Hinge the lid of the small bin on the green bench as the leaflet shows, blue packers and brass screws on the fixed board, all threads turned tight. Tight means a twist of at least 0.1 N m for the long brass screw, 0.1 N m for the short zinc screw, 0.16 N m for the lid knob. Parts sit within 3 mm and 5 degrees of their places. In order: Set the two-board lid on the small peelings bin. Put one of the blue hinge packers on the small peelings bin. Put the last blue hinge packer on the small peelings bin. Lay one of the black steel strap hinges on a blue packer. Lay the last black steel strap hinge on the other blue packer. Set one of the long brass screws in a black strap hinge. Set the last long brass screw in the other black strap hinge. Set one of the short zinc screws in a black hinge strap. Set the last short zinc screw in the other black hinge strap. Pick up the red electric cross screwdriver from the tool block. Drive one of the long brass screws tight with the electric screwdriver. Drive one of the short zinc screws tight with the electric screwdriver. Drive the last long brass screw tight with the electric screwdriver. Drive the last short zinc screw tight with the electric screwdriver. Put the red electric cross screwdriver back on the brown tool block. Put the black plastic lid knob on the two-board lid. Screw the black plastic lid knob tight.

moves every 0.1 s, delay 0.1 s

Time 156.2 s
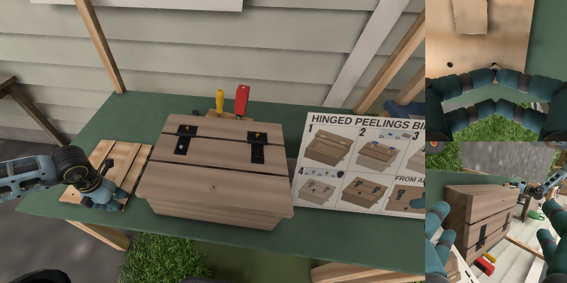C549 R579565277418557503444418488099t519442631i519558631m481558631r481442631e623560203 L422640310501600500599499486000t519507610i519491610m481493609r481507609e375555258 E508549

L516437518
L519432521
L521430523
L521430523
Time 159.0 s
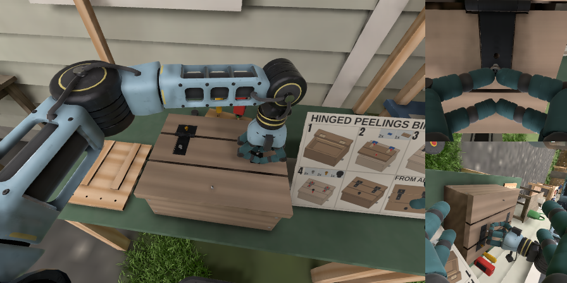C549 R579565277418557503444418488099t519442631i519558631m481558631r481442631e622560203 L530601324500600499599500486000t519507610i519491610m481493609r481507609e454545312 E508549

hold
hold
hold
hold
hold
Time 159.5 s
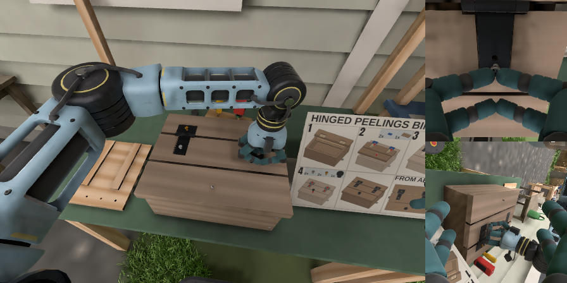C549 R579565277418556503444418488099t519442631i519558631m481558631r481442631e622560203 L531602324501600500599499486000t519507610i519491610m481493609r481507609e455545312 E508549

hold
L498500499
hold
hold
L498499499
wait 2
L499504501
L499508503
L499508503
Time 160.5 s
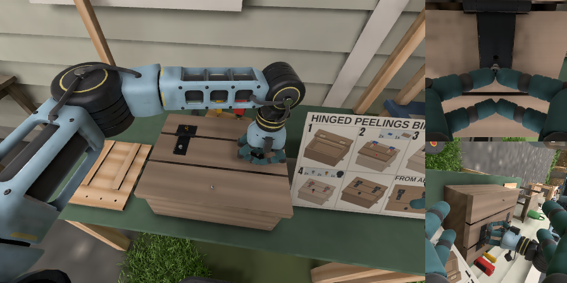C549 R579565277418556503444418488099t519442631i519558631m481558631r481442631e622560203 L530602324501600500599499486000t519507610i519491610m481493609r481507609e454545312 E508549

hold
L499502500
hold
hold
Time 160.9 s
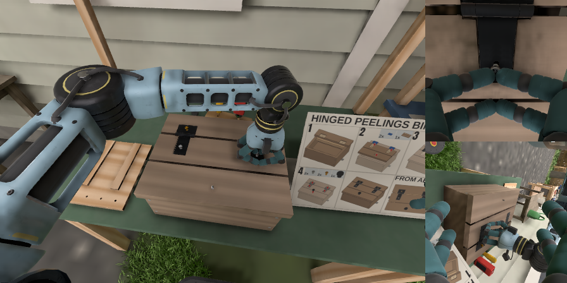C549 R579565277418556503444418488099t519442631i519558631m481558631r481442631e622560203 L530604325501600500599499486000t519507610i519491610m481493609r481507609e454546312 E508549

hold
L499500499
L499501499
L499503499
L499504499
L499505499
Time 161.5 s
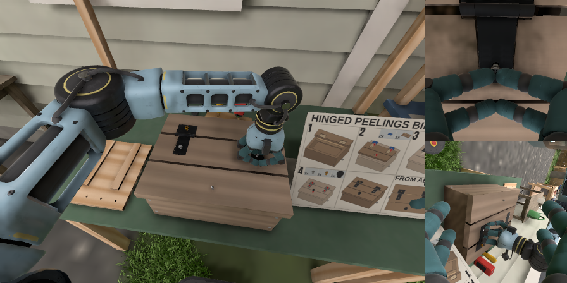C549 R579565277418556503444418488099t519442631i519558631m481558631r481442631e622560203 L531605325501600500599499486000t519507610i519491610m481493609r481507609e454547312 E508549

L499505499
L499504499
hold
L498501499
L498499499
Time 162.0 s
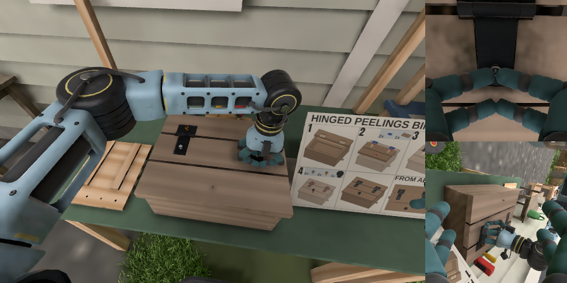C549 R579565277418556503444418488099t519442631i519558631m481558631r481442631e622560203 L531606325501600500599499486000t519508610i519491610m481493609r481507609e455547312 E508549

L498496499
L498492499
L499488499
L499486499
L499489499
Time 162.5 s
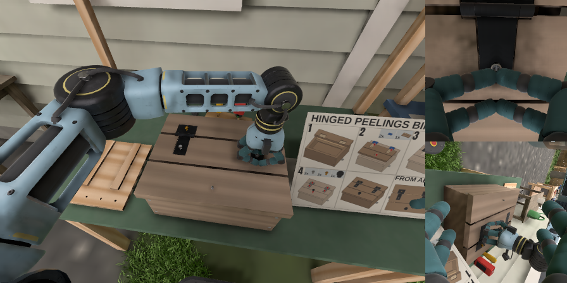C549 R579565276418556503444418488099t519442631i519558631m481558631r481442631e622560203 L530604325501600500599499486000t519506609i519493609m481493609r481507609e454546312 E508549

hold
hold
hold
hold
R493501509495508499500t500507500i500494500m500495500r500506500 L496489499500498499500i500501500m500501500
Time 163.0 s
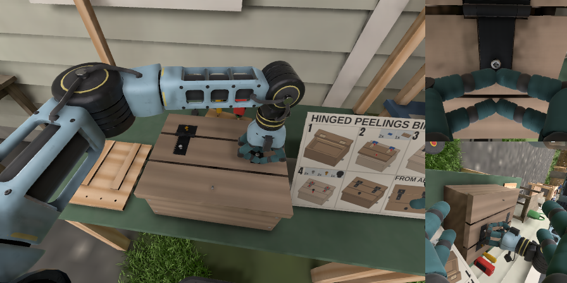C549 R579565277418556503444418488099t519442631i519558631m481558631r481442631e622560203 L531602325501600500599499486000t519506609i519493609m481493609r481507609e454545312 E508549

R487503520490517498500t500513500i500488500m500489500r500512500 L492481498499493497500t500506507i500494508m500494508r500506508
R479505535483529497500t500513500i500488500m500489500r500512500 L481477496496479492500t500525519i500475519m500475519r500525519
R473507546478538496500t500506500i500488500m500489500r500512500 L470480494494465487500t500539521i500465520m500465520r500535520
R469508553475543495500t500506501i500495500m500496500r500505500 L460484492491454483500t500533514i500465515m500464515r500536515
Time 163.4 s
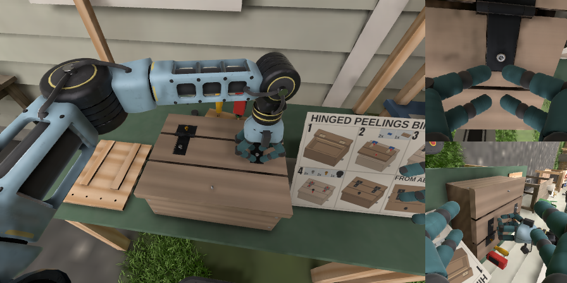C549 R574566285421560513441420513075t519455631i519546631m481547631r481454631e623558206 L527596324507600498600493502035t519527627i519476625m481476625r481524625e447544313 E508549

R467508556474546495500t500504500i500495500m500496500r500505500 L455487491490448480500t500519504i500476506m500476506r500524506
R467508557474548495500m500496500r500503500 L453488490490445479500t500508500
R467507557475548496500 L453488489489444479500
R467507557477549499500t500504500i500494500m500495500r500506500 L454488488489444479500
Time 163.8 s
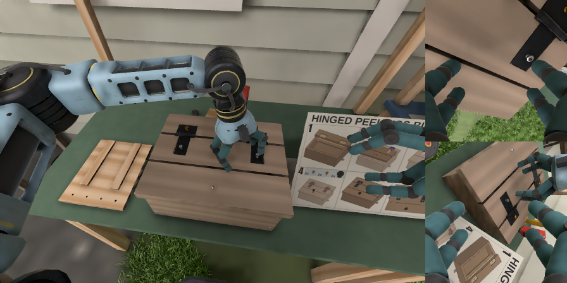C549 R566570302435571528454434560067t519459631i519542631m481543631r481458631e627552218 L514592322529596500580475554078t519547631i519453631m481453631r481547631e423546310 E508549

R466507557481550502500t499500500i500499500m500498500r500501500 L454488488489445479500
R466507558485552505500t500499500e497481560 L454489490489445479500
R466508558488553508500t500498500 L454489492488445479500
R466508558491554509500 L456489498486446478500
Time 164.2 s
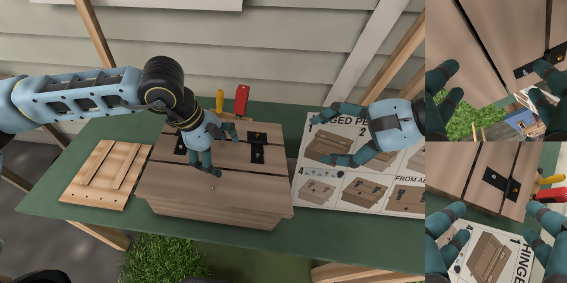C549 R558572318450577540488448584065t518459631i519540631m481541631r481460631e627548232 L503589320545589510538470588079t519548631i519452631m481452631r481548631e406548302 E508549

R466508557492554510500 L457489503483448477500
R466507558493554510500 L457490506477454475500
R466507558494554511500 L457490506471459472500
R466508558496553512500e455480572 L456490505467463469500
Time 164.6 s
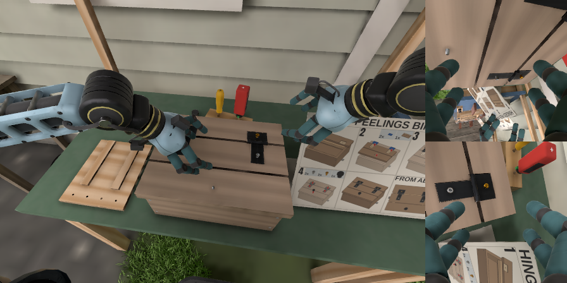C549 R549575336470578554540458582066t519459631i519541631m481541631r481459631e623542252 L490586321557579522482486597080t519548631i519452631m481452631r481548631e388550287 E508549

R466508558500553514500e450485567 L456489503465465467500
R466508558505552516500e445490562 L456489502465465466500
R467509558509551518500e442498557 L456489501465465466500
R467509558513551519500e437504553 L457489502465465466500
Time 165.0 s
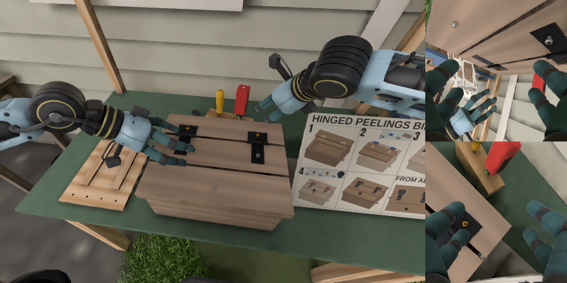C549 R540578354491577563581469549066t519459631i519541631m481541631r481459631e609537273 L478583321574564521450531581080t519548631i519452631m481452631r481548631e378552266 E508549

R467510558514550519500e430509549 L457489502465465466500e492497438
R467509558515550519500e422514545 L458489503465466466500
R467509556515548518500e417520538 L458489502464466465500
R471507548513542516500e422528529 L457489495463470465500
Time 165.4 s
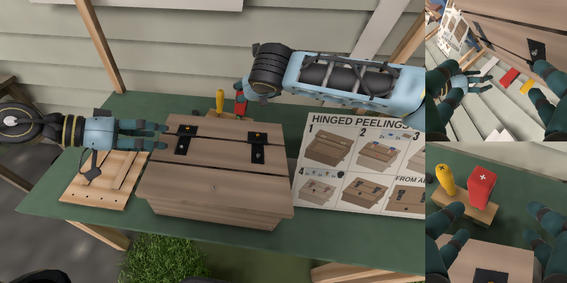C549 R531581372513569571599484498066t519459631i519541631m481541631r481459631e590538288 L465579323584545530446573541080t519548631i519452631m481452631r481548631e374550246 E508549

R477505537511534513500e432532520 L455489484461474466500
R486504522508523509500 L453489467458483465500
L452489453456490463500e518501436
R499501503 L453488451456496461500
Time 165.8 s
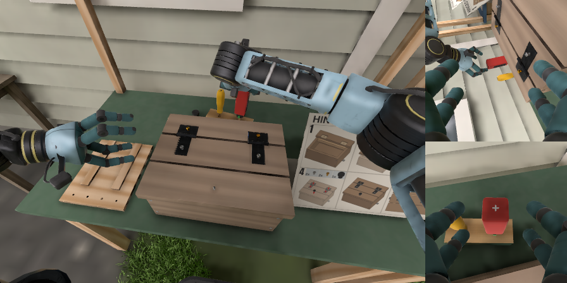C549 R524583384529565570593498464066t519459631i519541631m481541631r481459631e569546296 L452577318588529538472596493080t519548631i519452631m481452631r481548631e376550228 E508549

L454487458456499460500
R501500500 L455488470456501460500
L456489480455501460500e502492497
L456490486455501460500e500493501
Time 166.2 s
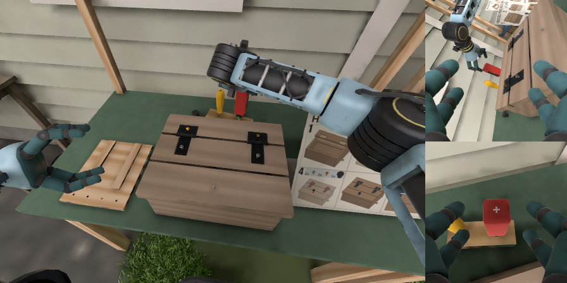C549 R524583385530564570592500461066t519459631i519541631m481541631r481459631e566548297 L437573306594507533512585449080t519548631i519452631m481452631r481548631e381549214 E508549

L458490487455501460500e500492501
L458490488455501460500e500491502
L460490488457501462500e501489500
L466491490463501467500
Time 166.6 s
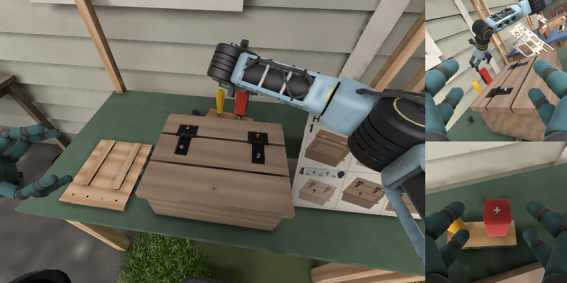C549 R524583385530564571592500461066t519459631i519541631m481541631r481459631e566548296 L424569303592483536539541418080t519548631i519452631m481452631r481548631e382546213 E508549

L473493492471501473500
L484495494481501482500
hold
hold
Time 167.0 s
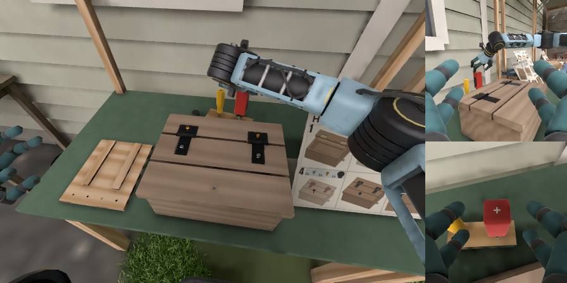C549 R524583385530564571592500461066t519459631i519541631m481541631r481459631e566548296 L415567301586471543545503411080t519548631i519452631m481452631r481548631e382543213 E508549

hold
hold
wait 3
L503499499
R502499498 L503499498
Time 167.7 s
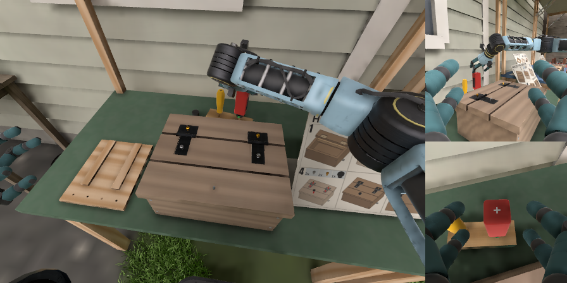C549 R524583385530564571592500461066t519459631i519541631m481541631r481459631e566548296 L415567301585470543545500411080t519548631i519452631m481452631r481548631e382543213 E508549

hold
hold
hold
hold
R503508505500499500500 L501500499
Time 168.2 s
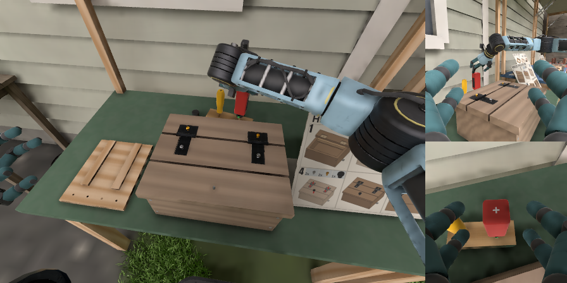C549 R524583385530564571592500461066t519459631i519541631m481541631r481459631e566548296 L415566300585470543545500411080t519548631i519452631m481452631r481548631e382542213 E508549

R506517512500498500500e497517501
R509530517500497500500e496529500
R509539518500497500500e494536499
R508544514e494538497
